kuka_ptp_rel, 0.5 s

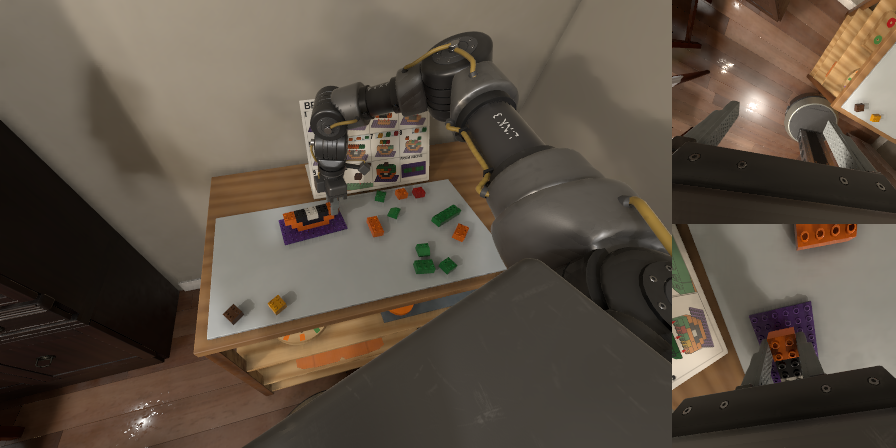R joints 99 31 -120 86 -65 9 66, 577 -292 72, 0 0 -100, -98 20 0, 31. L joints 146 39 -138 96 -81 39 131, 495 405 375, 0 0 -100, 0 -100 0, 110. Torso joints 685. Base. Head -30 50. Camera 117 -38 617, 56 -32 -77, -50 -87 0

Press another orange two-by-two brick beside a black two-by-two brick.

R: PTP_REL {A1 -0.12, A2 -0.05, A3 0.12, A4 -0.13, A5 -0.07, A6 -0.03, A7 -0.07}
R: GRIP(0.7)
L: PTP_REL {A1 -0.05, A2 -0.08, A3 -0.01, A4 -0.11, A5 -0.01, A6 0.04, A7 -0.05}
